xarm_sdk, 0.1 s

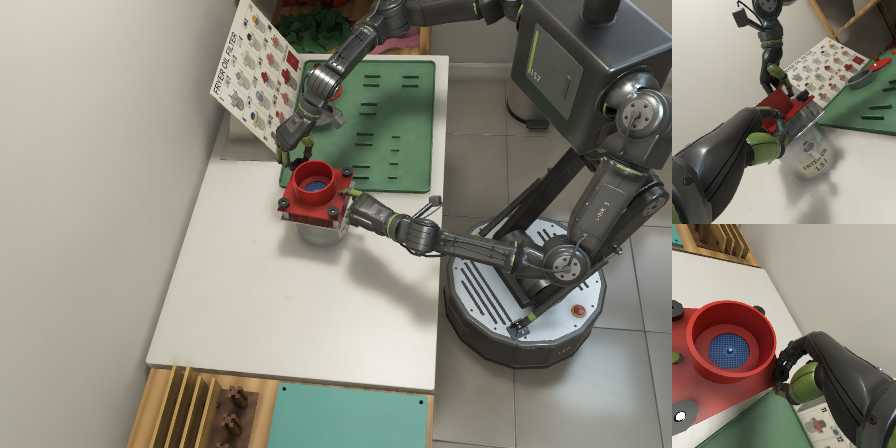R 623 -230 925, -1 0 -100, 100 9 -1, 20, tips 14 29 124, 24 65 125, 6 65 125, -10 40 62, -21 39 56. L 550 -52 875, 29 -51 -81, -40 71 -58, 0, tips 33 -78 95, 28 -110 121, 5 -40 64, -10 -38 58, -22 -37 55. Base. Camera 823 773 2087, -15 -55 -82, -92 38 -9
right.set_servo_cartesian([622.9, -229.6, 925.3, -179.5, -0.3, 95.0])
right.set_gripper_position(180)
right.move_thumb(13.6, 29.2, 124.3)
right.move_index(24.2, 64.6, 125.1)
right.move_middle(6.4, 64.6, 125.0)
right.move_ring(-10.2, 40.0, 62.5)
right.move_little(-21.0, 39.2, 56.4)
left.set_servo_cartesian([550.2, -51.5, 874.6, -144.4, -0.2, -150.4])
left.set_gripper_position(0)
left.move_thumb(32.7, -78.1, 94.6)
left.move_index(28.5, -109.8, 121.1)
left.move_middle(5.5, -40.0, 63.6)
left.move_ring(-9.8, -38.0, 58.4)
left.move_little(-22.3, -37.4, 54.7)
base.move(0.0, 0.0, 0.0)

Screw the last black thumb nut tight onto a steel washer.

right.set_servo_cartesian([623.9, -228.8, 926.0, -179.4, 0.2, 69.5])
right.set_gripper_position(47)
right.move_thumb(16.7, 46.5, 119.0)
right.move_index(22.8, 57.0, 123.2)
right.move_middle(5.5, 56.7, 122.1)
right.move_ring(-10.3, 40.4, 60.9)
right.move_little(-20.5, 40.0, 54.9)
left.set_servo_cartesian([550.0, -49.9, 870.1, -145.3, -0.1, -150.4])
left.move_thumb(32.7, -78.0, 94.6)
left.move_index(28.0, -102.0, 123.6)
left.move_middle(5.4, -40.0, 63.5)
left.move_ring(-9.8, -38.1, 58.2)
left.move_little(-22.0, -37.6, 55.0)
base.move(0.1, 0.1, 0.0)
